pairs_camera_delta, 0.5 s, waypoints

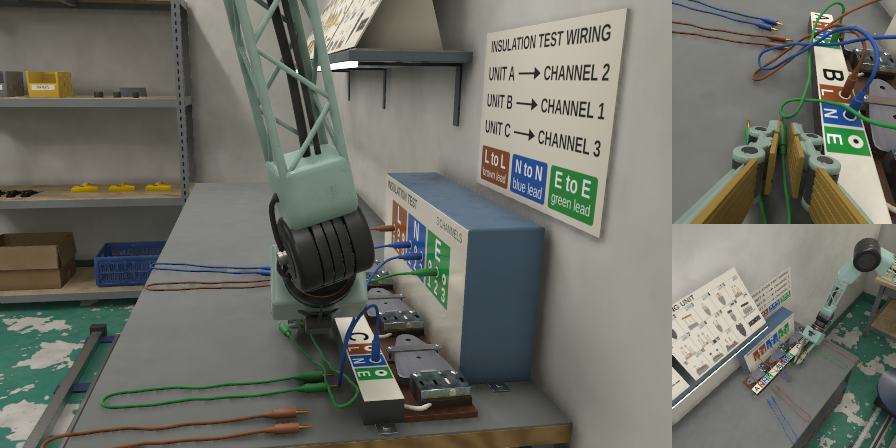R -44 154 944, -10 39 91, 99 -2 11, 11. Base. Camera 404, 1 -97 -24

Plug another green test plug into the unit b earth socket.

position x=-21 y=-42 z=-32 rotation rx=-4.9 ry=-2.7 rz=-4.5 grip=-11 | base forward=+0 left=+0 turn_left=+0.0
